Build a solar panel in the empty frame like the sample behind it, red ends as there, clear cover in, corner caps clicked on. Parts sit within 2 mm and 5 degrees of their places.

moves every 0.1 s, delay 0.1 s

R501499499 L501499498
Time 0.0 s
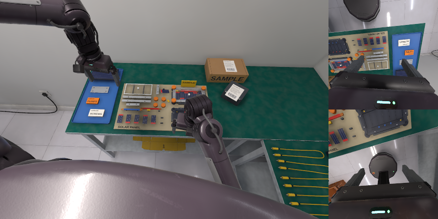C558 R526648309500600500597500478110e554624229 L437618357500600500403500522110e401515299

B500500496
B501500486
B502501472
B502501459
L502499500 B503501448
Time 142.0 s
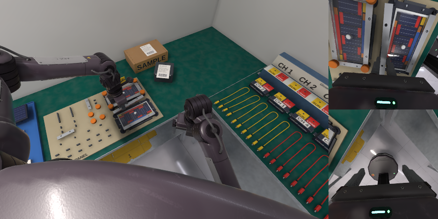C558 R526648309500600500597500478110e554624229 L445668357500600500557500418016e403558311

L502504499
L500503499
L500501499
hold
hold
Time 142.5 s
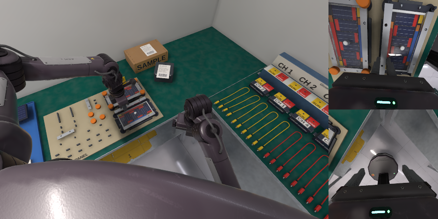C558 R526648309500600500597500478110e554624229 L446670357500600499552499414016e405558312

hold
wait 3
L501504499
L501509499
L501509499501501500500
L501506499
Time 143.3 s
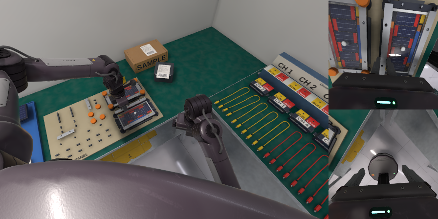C558 R526648309500600500597500478110e554624229 L446672358500600499552499414016e405560312

L501504499e505499503
L501503499e505500503
L501501499
hold
hold
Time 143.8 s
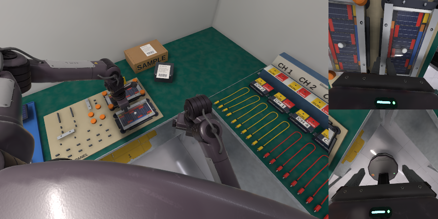C558 R526648309500600500597500478110e554624229 L446675358500600500551500414016e407560313

L500501498500500500510
L500501498500500500508
hold
hold
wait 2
L501499499
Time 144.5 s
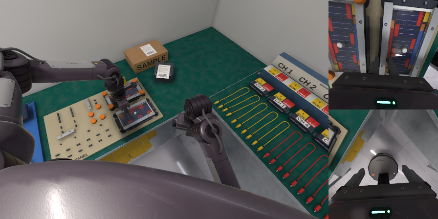C558 R526648309500600500597500478110e554624229 L446675357500600500551500414024e407560313

hold
hold
hold
hold
L501494499
L500489499500499500500
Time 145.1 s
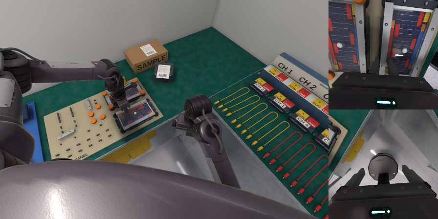C558 R526648309500600500597500478110e554624229 L446675358500600500551500414024e407561313

L494479501500495500500
L486473501500489500500
L476480503500481500500
L466494504500473500500
L459499507500466500500
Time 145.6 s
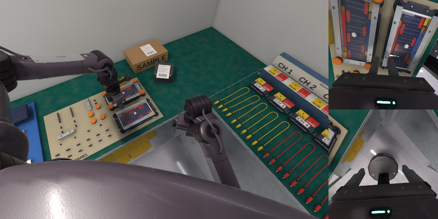C558 R526648309500600500597500478110e554624229 L439666359500600500565500424024e400556309

L454500508500462500500
L452499508500461500500
L451499507500461500500
L451499508500460501500
L453499508500461501500
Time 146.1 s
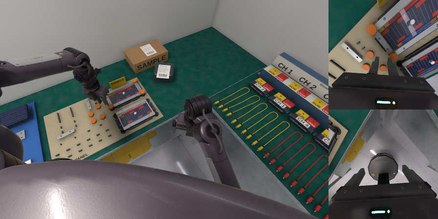C558 R526648309500600500597500478110e554624229 L414666364501600500599499486024e394558303

L457499507501465500500
L463499505501470500500
L474498504500478501500
L484499502500486501500
L493500501
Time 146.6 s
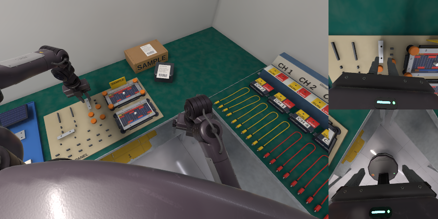C558 R526648309500600500597500478110e555624229 L392666368500600500589500546024e394561302

L499502499
L501501498500500500500
hold
hold
hold
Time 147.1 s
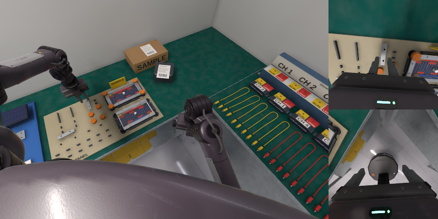C558 R526648309500600500597500478110e554624229 L390667368500600500586500551024e394562302

hold
hold
L502499498
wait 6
L500508499
L500518499
